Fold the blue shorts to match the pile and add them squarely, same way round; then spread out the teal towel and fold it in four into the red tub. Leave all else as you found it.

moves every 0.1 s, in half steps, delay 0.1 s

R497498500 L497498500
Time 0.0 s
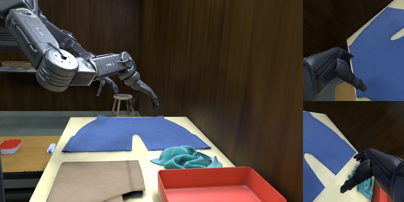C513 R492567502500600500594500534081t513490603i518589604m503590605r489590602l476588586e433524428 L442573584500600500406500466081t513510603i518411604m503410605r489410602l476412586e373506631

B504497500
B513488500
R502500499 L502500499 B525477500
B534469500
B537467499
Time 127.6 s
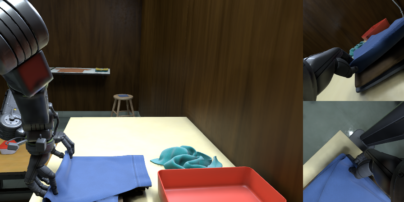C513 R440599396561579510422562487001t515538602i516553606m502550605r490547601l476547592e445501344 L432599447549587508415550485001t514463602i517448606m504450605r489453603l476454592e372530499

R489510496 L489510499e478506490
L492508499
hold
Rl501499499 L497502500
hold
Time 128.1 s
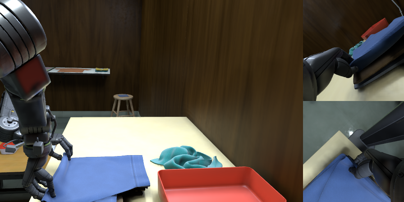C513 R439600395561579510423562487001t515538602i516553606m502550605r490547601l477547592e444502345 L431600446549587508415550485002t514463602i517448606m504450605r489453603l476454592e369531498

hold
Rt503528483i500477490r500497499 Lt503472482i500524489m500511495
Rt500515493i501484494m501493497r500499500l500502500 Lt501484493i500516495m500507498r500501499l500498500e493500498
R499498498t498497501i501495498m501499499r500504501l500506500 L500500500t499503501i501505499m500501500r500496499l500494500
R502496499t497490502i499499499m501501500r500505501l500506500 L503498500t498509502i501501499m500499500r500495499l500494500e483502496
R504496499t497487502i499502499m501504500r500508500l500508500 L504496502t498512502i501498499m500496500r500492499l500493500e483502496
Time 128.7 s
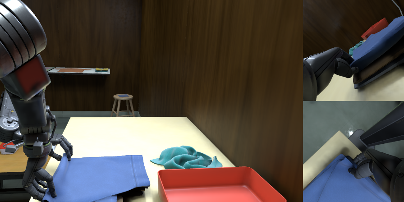C513 R439600395561579510423562487007t514532603i518552606m503551605r490550602l477551592e444502345 L431600446549587508415550485007t514469604i518449606m504449606r489450602l476449592e368531498

R506494500t497488502m501504500 L507494502t498510501i500497499m500496500l501494500e482502497
R507494502t498490501i499504500m500505500r500505500l500505500 L507494502t498508500i500496500m500496500r500496500e489502499
R507492502t499495500i500504500m500504500r500503500l500504500 L508494501t499508499i500496500m500496499r500496501l500495500e494500500
R507492502t501497499i500505500m500504500r500504500l500504500 L508494501t500503500i500496501m500496500r500496501l500496500
R507492502m500504500r500504500l500504500 L508494501t501502500i500495500m500496500r500495500l500495500
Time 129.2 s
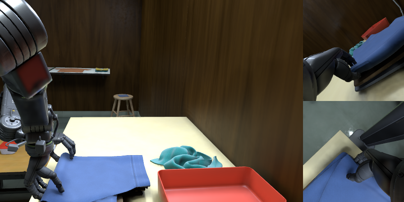C513 R441599396561579510422562487025t512520605i517557605m504557605r490557602l477559592e445501344 L432599447549587508415550485026t512482604i518443605m504443605r489443602l477441592e365531497

R506492500t501498500i500504500m500504500r500504500l500504500 L507494502t501501500i500495500m500495500r500495500l500495500
R506494500t500497500i500504500m500504500r500504500l500504500 L506494500t500502500i500495500m500495500r500495500l500495500
R503494500t500495500i500505500m500505500r500505500l500505500 L504496502t500503500i500496500m500496500l500496500
R503496500t500495500i500505500m500505500r500505500l500505500 L503496500t500504500i500495500m500495500r500496500l500495500
Rl500503500 Lm500497500
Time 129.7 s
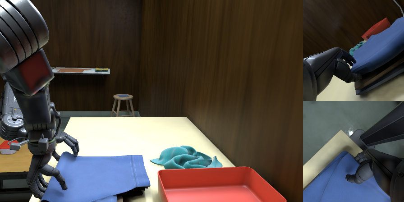C513 R442598396561579510422562487036t513515604i518564605m504564605r490564602l477566592e445500344 L434598447549587508415550485035t512485605i518437605m504436605r489436602l477435592e366531498

L500498500i500498500
R500498500 Lt500501500
hold
R494498500t500498500i500501500m500502500r500502500l500502500 L496498498t500502500i500498500m500498500r500498500l500498500
R489498499 L490498498500500503500
R479500497t500497500i500503500m500503500r500503500l500503500 L480498496500500506500t500503500i500497500m500497500r500497500l500497500
R468500493 L469500495499500508500
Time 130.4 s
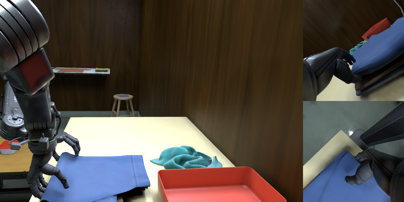C513 R442598396561579510422562487043t512512604i518567605m504567605r490568602l477569592e445500344 L433598447549587508414549485043t512488605i518433605m503433605r489433602l477431592e365531498

R457500493t500496500i500504500m500503500r500503500l500503500 L458500494499500508500t500504500i500497500m500497500r500496500l500497500
R447498491t500497500 L451500492499500508500t500503500r500497500
R452498494 L454500493498500507500m500498500
R466498495
R485500498
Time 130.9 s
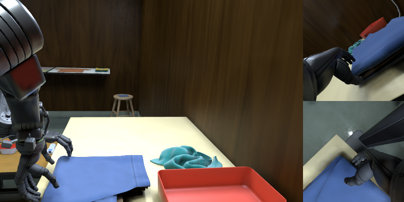C513 R434598394561579510423562487050t512508604i518571605m504570605r490571602l477573592e443502342 L425598445544590508412544485049t512492605i518430605m503430605r489429602l477427592e361530499

hold
hold
hold
hold
hold
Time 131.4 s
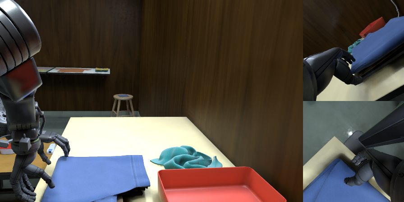C513 R433598394561579510422562487050t512508604i518571605m504571605r490571602l477573592e443502342 L424599445543590507411544484050t512492605i518430605m503430605r489429602l477427592e361530499

hold
R497500500
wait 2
R496482501500502503500 L497482503500502506500
R494466502499502508500 L495466504498502513500
R497452503499504511500 L495454507497500518500
R497450503498504513500 L497452508496500520500
R498450501498504513500 L498454507496500520500
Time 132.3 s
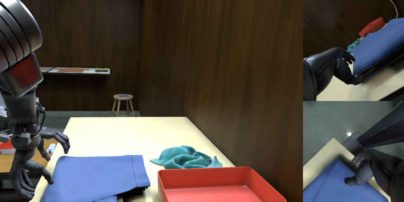C513 R432593395558581509420558487050t512508604i518571605m504571605r490571602l477573592e445499341 L424594446537593506409538484050t512492605i518430605m503430605r489429602l477427592e360528503

R498454501498506513500 L499456508496500520500e488486523
R501458502499518511500 L499460508499500517500e483488517
R507462502501532510500 L501464510498500513500e482490513
R511464504502542509500 L507466515499500508500e492490515
R517464504502546509500 L514468517498500507500
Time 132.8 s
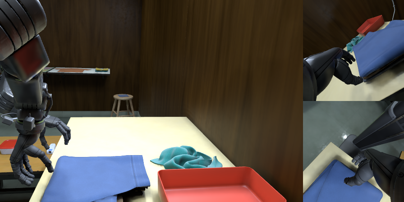C513 R432585395552586503415552496050t512508604i518571605m504571605r490571602l477573592e446494338 L424586448526597504405526484050t512492605i518430605m503429605r489429602l477427592e358525507

R524466503502548509500 L523470520500500506500
R530468503502548509500 L530470522500500506500
R535470504505548509500 L532472525500500506500
R538470504505548509500 L536474527498500507500
R541470504504548507500 L541474526498500507500
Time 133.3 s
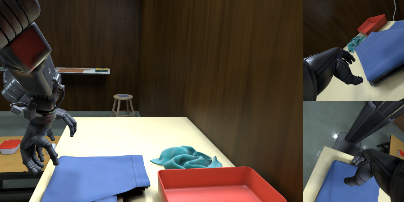C513 R437578395545589489415546525050t512508604i518571605m504571605r490571602l477573592e446491334 L429580452521598503404522484050t512492605i518430605m503429605r489429602l477427592e361523511

R542472506502548509500 L542476527499500508500
R545474506502548509500 L545476527
R545476506502548509500 L545478527498500507500
R545478506504548507500 L546478529498500507500
R541480504504546507500 L542480527498500507500e534484518
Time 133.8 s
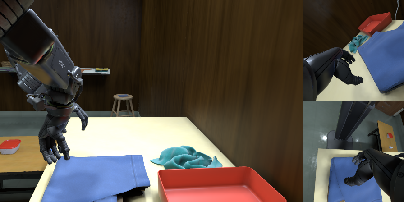C513 R446573396534591477425541553050t512508604i518571605m504571605r490571602l477573592e446489331 L437576458516599502403517483050t512492605i518430605m503429605r489429602l477427592e366520515

R528486502502534506500 L530484519
hold
hold
R500498500
hold
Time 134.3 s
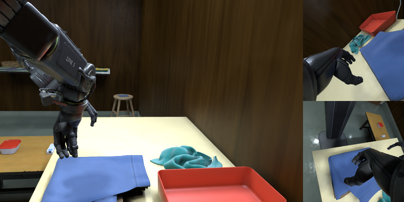C513 R450571396526593473435538566050t512508604i518571605m504571605r490571602l477573592e445488330 L442574461514599502402514483050t512492605i518430605m503429605r489429602l477427592e369519517

hold
hold
R511494501503516500500 L512494508500500503500
R524490503507532502500e498492489 L527488516501500504500
R535486504510544502500 L539482524500500506500
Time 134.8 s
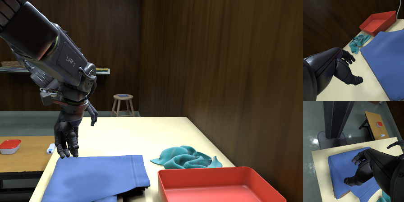C513 R452571397524593472439537570050t512508604i518571605m504571605r490571602l477573592e445488329 L444573461513599502402513483050t512492605i518430605m503429605r489429602l477427592e370518517

R541484504513550502500 L546480526498500507500
R545484503513550502500 L551480528498500507500
R545484503513552502500 L555480529498500507500
R548486503511552504500 L553482531500500506500
R546486505510552502500 L555480529500500506500
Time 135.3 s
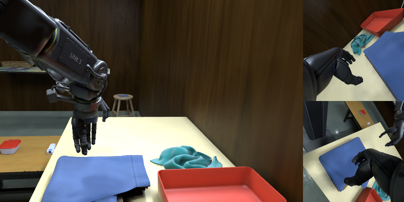C513 R460568398513596473466529589050t512508604i518571605m504571605r490571602l477573592e444487326 L454570467508600501402508483050t512492605i518430605m503429605r489429602l477427592e377516519

R548486506510552502500 L553482528500500506500e542482506
R546488505511550501500 L553484528498500507500
R546488507513550502500 L553486528498500507500
R545490506513552502500 L549488526498500507500
R545490509513552502500 L547490523498500507500
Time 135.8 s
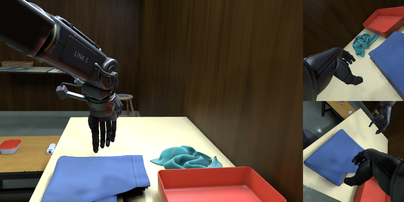C513 R470566399502598478499522598050t512508604i518571605m504571605r490571602l477573592e443488325 L464567473503600500401503483050t512492605i518430605m503429605r489429602l477427592e384513520

R542492509511552501500 L545492522500500506500
R540494513510550499500e501502504 L541494520
R537496513507550496500 L539496517500500503500
R539494514506550495500 L536498517
R537494513508550493500 L534498515
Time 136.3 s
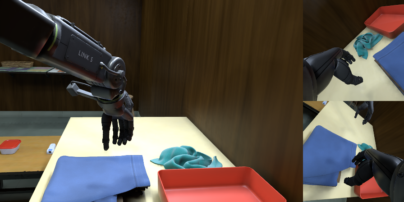C513 R478565402495599484533516593050t512508604i518571605m504571605r490571602l477573592e442489325 L473566477500600500401500483050t512492605i518430605m503429605r489429602l477427592e390511519

R537494513508550493500 L533498516
R537496513508550493500 L532498515
R536496514506550492500 L532498515
R536496514506550492500 L530500513
R535496512506550492500 L530500513
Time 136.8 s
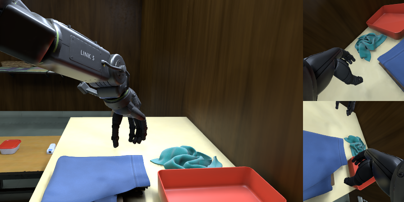C513 R486564404495599490563510577050t512508604i518571605m504571605r490571602l477573592e442493327 L480567480500600499401499483050t512492605i518430605m503429605r489429602l477427592e393511517

R535496512508550493500 L529500515
R533498511506550495500 L526500512
R535498512505550493500 L525500510
R533498514505550493500e502524533 L525500510
R533498514506550492500e505522536 L522502510
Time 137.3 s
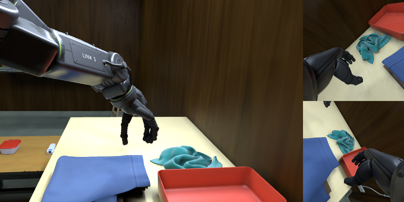C513 R493564407497600496585505552050t512508604i518571605m504571605r490571602l477573592e441498332 L485567482500600499401500483050t512492605i518430605m503429605r489429602l477427592e397510516

R533498514506550492500 L522502510
R532496512506548492500 L519502507
R522498507503536495500
hold
hold
